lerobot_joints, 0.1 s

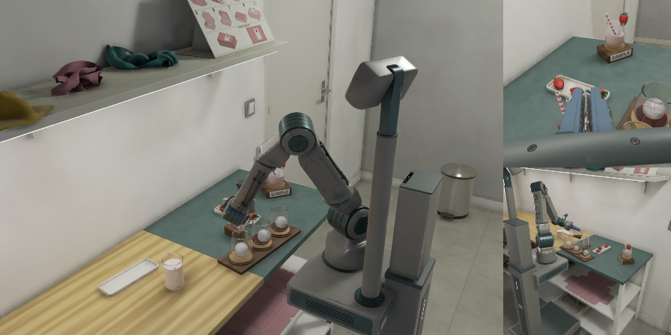R joints -64 27 -33 131 -71 64 -29, 465 28 203, 47 -83 -30, -87 -49 0, 8. Torso joints 529. Base. Camera -399 1248 1015, 51 -76 -42, -84 -55 -2
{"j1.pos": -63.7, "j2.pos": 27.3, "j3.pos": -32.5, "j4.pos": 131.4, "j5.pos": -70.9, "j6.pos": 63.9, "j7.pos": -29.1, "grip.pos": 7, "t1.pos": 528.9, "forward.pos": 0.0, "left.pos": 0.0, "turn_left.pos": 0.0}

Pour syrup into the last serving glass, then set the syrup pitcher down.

{"j1.pos": -68.0, "j2.pos": 31.5, "j3.pos": -34.4, "j4.pos": 131.2, "j5.pos": -71.5, "j6.pos": 69.0, "j7.pos": -25.5, "grip.pos": 0, "t1.pos": 529.1, "forward.pos": 0.0, "left.pos": 0.0, "turn_left.pos": 0.0}
